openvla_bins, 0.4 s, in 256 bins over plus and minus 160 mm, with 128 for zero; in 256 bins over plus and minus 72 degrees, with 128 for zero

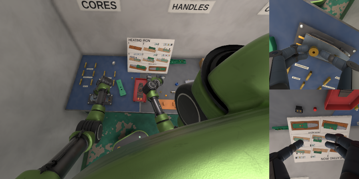R 166 -118 948, -1 -48 88, -100 3 1, 53, tips 0 -36 133, 12 35 134, -12 35 134. L -261 69 967, 1 45 89, -96 27 -12, 28, tips 0 23 130, 12 -22 131, -12 -22 130. Base. Head -28 63. Camera 945, 0 -45 -89

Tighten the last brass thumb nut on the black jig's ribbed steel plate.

128 128 128 128 128 128 108 128 128 128 128 128 128 128 128 128 128 129 129 128 128 128 37 128 124 128 128 132 128 128 132 129 128 128 128 128 128
